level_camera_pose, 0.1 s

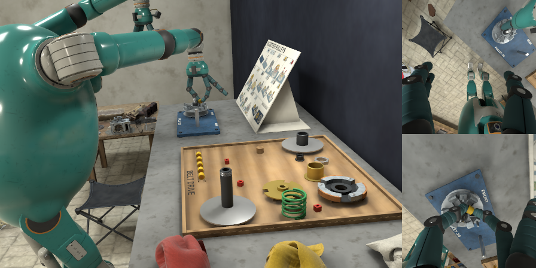R -28 364 1433, 4 100 -5, 95 -5 -30, 52, tips 0 -11 145, 12 103 129, -12 14 146. L -223 157 1469, 0 100 0, 66 0 -75, 126, tips 0 75 145, 12 -74 147, -12 -74 147. Base. Camera 441, -2 34 94, 100 7 0
R493591608504600495595495470052t500500500i500500500m500500500 L444539617500600500566500425126t500500500i500500500m500500500 B500500500

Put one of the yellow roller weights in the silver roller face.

R493592609504600494596494471048t500503499i500502498m500497499
